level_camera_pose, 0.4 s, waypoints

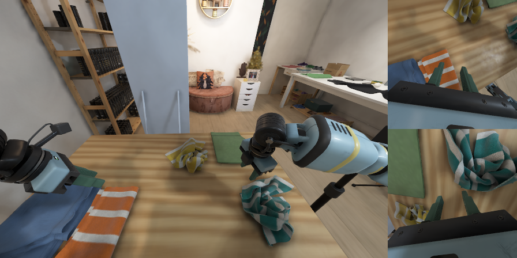R 203 400 309, 1 99 14, 30 13 -94, 45. L -275 316 216, 34 87 36, 82 -8 -57, 40. Base. Head -3 34. Camera 807, 0 57 82, 100 0 0
R551600327501599514530513406045 L431579304534587536582492443040 B500500500 E500500

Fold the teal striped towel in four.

R555625329500600493495493400045
